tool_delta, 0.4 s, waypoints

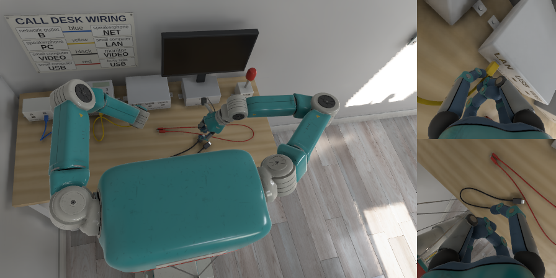R 121 1006 528, -47 88 -1, 88 47 3, 0, tips 0 13 105, 18 0 123, 0 -16 78, -18 0 123. L -144 1156 675, -11 82 56, -18 -57 80, 0, tips 0 -13 106, 10 0 124, 0 15 79, -6 0 123. Base. Camera 1196, 13 89 44, 99 -15 0

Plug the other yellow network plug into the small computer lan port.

R501500500500500500500t500503497i500500500m500498501r500500500 L503510506499501500500t500496496i486500492m500502500r508500492 B500500500
